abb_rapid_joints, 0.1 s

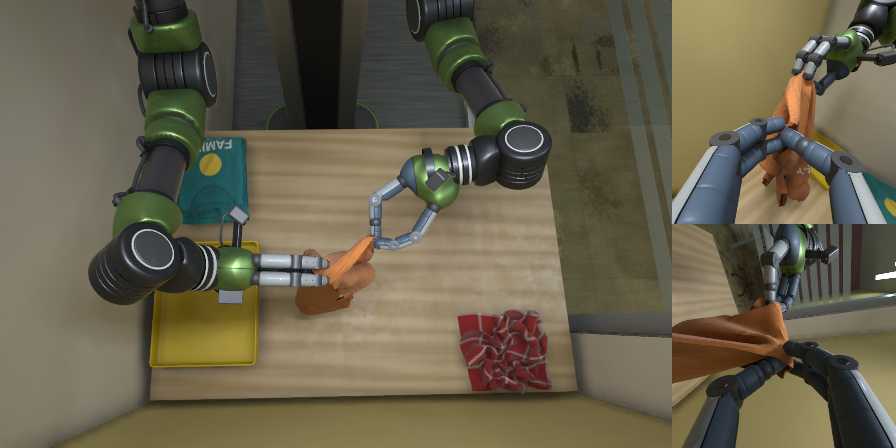R joints -3 26 93 40 -114 -64, 595 5 495, 3 97 -24, 9 24 97, 0, tips 0 -5 141, 12 8 145, -12 9 145. L joints 12 -1 113 82 -101 32, 541 97 463, 69 -67 -28, -69 -72 3, 0, tips 0 5 141, 12 -7 145, -12 -6 144. Torso joints 841. Base. Camera 662 23 1093, -22 2 -97, 2 100 1
T_ROB_R: MoveAbsJ [-2.9,25.8,93.3,40.2,-113.6,-64.3], vmax, fine, tool0;
T_ROB_R: g_MoveTo 0.0;
T_ROB_R: Set_thumb [0.0,-4.9,141.5];
T_ROB_R: Set_index [11.5,7.6,145.1];
T_ROB_R: Set_middle [-11.5,9.1,145.2];
T_ROB_L: MoveAbsJ [12.3,-1.0,112.9,82.3,-101.2,32.1], vmax, fine, tool0;
T_ROB_L: g_MoveTo 0.0;
T_ROB_L: Set_thumb [0.0,4.8,140.9];
T_ROB_L: Set_index [11.5,-7.1,144.8];
T_ROB_L: Set_middle [-11.5,-5.6,143.7];
Set_torso [841.4];
Set_base [0.0,0.0,0.0];

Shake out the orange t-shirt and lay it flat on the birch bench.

T_ROB_R: Set_thumb [0.0,8.6,134.3];
T_ROB_R: Set_index [11.5,-5.9,138.8];
T_ROB_R: Set_middle [-11.5,-4.5,139.0];
T_ROB_L: MoveAbsJ [11.7,-0.6,115.0,77.6,-102.0,27.7], vmax, fine, tool0;
T_ROB_L: Set_thumb [0.0,-7.4,134.6];
T_ROB_L: Set_index [11.5,5.4,139.2];
T_ROB_L: Set_middle [-11.5,5.0,138.7];
Set_base [0.1,0.1,0.0];
